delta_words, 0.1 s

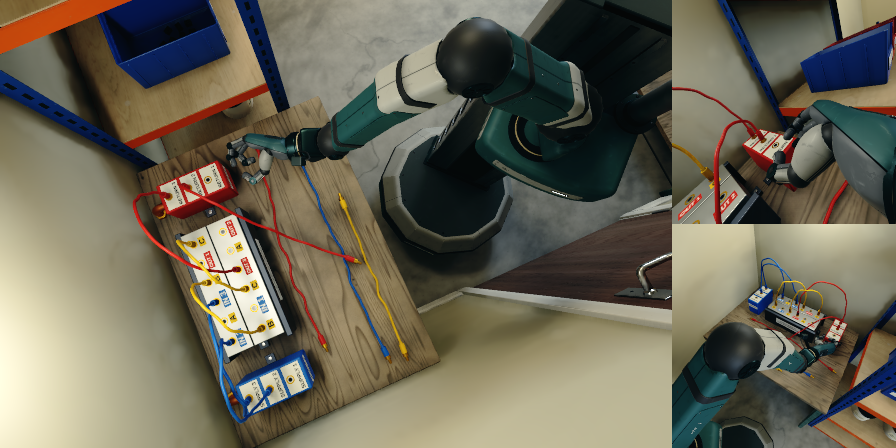R -231 882 224, -67 41 -62, -69 -4 72, 11, tips 17 28 107, 17 66 108, 7 43 74. Base. Camera 1032, -1 99 12, 100 1 0

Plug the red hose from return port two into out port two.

R right 42 up 10 away 1 tipaway 1 ccw 1 tipright 1 open 1t499500500i500500500m500500500 B500500500
